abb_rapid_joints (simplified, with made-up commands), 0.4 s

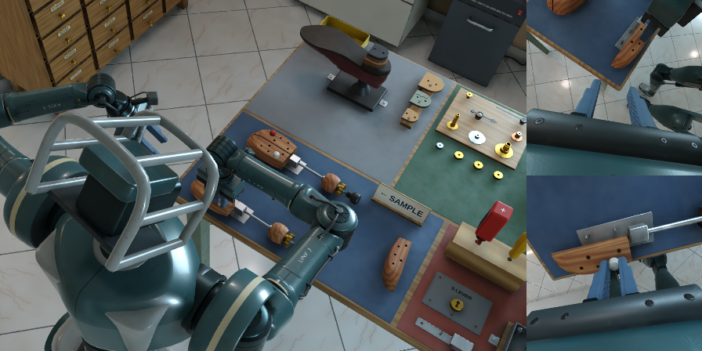R joints 79 8 -91 97 -102 88 92, 383 47 57, 2 1 -100, -5 -100 -1, 15. L joints 34 79 -34 128 -81 64 -27, 377 230 146, 22 -53 -82, -92 -38 0, 42. Torso joints 411. Base. Camera -263 -386 1308, 51 25 -82, 54 -84 8
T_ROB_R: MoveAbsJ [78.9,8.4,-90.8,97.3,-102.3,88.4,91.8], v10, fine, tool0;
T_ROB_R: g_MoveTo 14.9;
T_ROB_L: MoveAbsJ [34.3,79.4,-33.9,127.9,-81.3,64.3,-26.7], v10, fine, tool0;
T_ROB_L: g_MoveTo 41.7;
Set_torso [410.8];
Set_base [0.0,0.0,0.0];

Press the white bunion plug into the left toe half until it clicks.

T_ROB_R: MoveAbsJ [78.4,8.4,-91.3,97.0,-102.9,87.9,91.6], v20, fine, tool0;
T_ROB_R: g_MoveTo 0.0;
Set_base [0.1,0.2,0.0];
